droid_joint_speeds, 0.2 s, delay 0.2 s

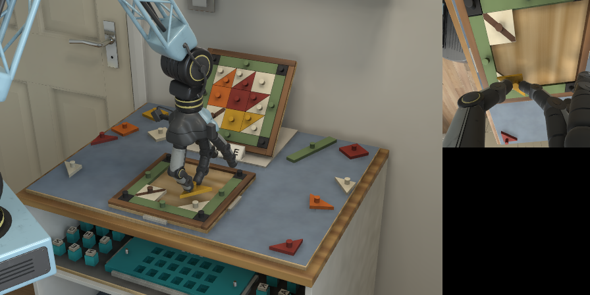R joints 0 22 6 127 -4 31 -10, 563 41 84, 1 0 -100, 95 32 1, 10, tips 0 -19 176, 30 115 165, 0 14 178, -30 108 169. Torso joints 483. Base. Camera -130 -1101 864, 49 73 -47, 82 -57 -2

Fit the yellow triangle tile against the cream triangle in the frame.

[0.00, 0.00, 0.00, 0.00, 0.00, 0.00, 0.00, 1.00, 0.000, 0.000, 0.000, 0.000, 0.000, 0.000, 0.000, 0.000, 0.000, 0.000, 0.000, 0.000, 0.000, 0.000, 0.000, 0.00]
